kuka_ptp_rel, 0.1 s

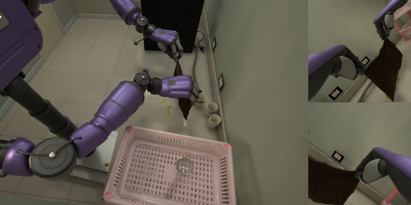R joints 69 -3 -93 69 -2 -57 91, 922 250 285, 51 19 -84, 82 20 54, 0, tips 25 69 218, 36 91 221, 7 89 218, -22 88 213, -48 91 191. L joints 47 80 -74 108 -23 -15 98, 792 569 286, 54 -8 -84, -80 29 -53, 0, tips 24 -74 217, 41 -84 219, 10 -91 219, -18 -75 98, -39 -73 89. Torso joints 748. Camera 837 -336 1031, -13 54 -83, 98 21 -1

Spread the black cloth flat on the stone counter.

R: PTP_REL {A1 0.00, A2 0.03, A3 0.00, A4 0.05, A5 0.00, A6 -0.02, A7 0.01}
